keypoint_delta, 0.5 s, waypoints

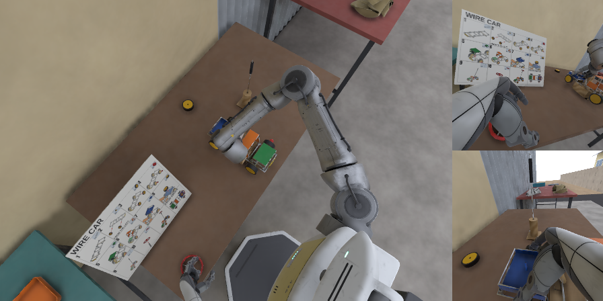R 5 1105 554, -50 78 38, 63 3 77, 69, tips 9 -7 134, 17 109 135, 7 47 77, -11 45 68. L -67 1111 -13, 45 64 62, 81 0 -59, 39, tips 12 -13 134, 16 -89 135, 7 -47 80, -11 -43 72. Base. Camera 1204, 1 93 38, 100 -1 0

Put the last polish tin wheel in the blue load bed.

R507482495503500504497500497t500500500i500500500m500499503r500499503 L500500500504500498496500503t500500500i500500500m500500500r500499500
